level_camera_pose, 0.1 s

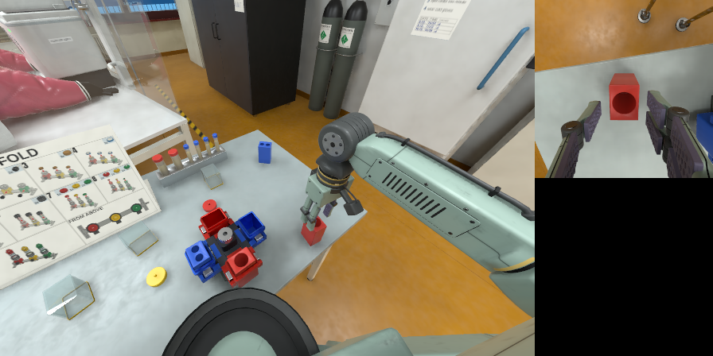R 134 431 278, 0 100 0, -88 0 -47, 53. Base. Head -17 46. Camera 550, 0 72 70, 100 0 0
R534608320500600500412500453053 B500500500 E500500

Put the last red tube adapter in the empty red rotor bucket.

R533612319
